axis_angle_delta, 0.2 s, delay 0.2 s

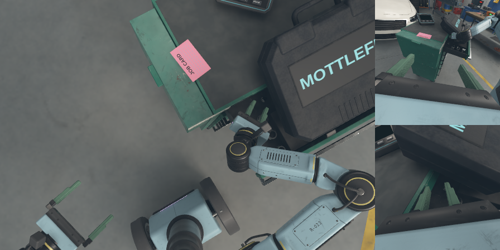R 378 -505 1014, 43 -74 -52, -87 -49 -1, 36. L 388 42 1192, 24 -90 -35, -97 -23 -7, 110. Camera 384 -237 1951, 7 -4 -100, -51 -86 0

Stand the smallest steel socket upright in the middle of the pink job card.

right position: -0.2 -2.0 -5.4; rotation: 0.03 0.31 -0.95 1.1
left position: 0.0 0.0 0.0
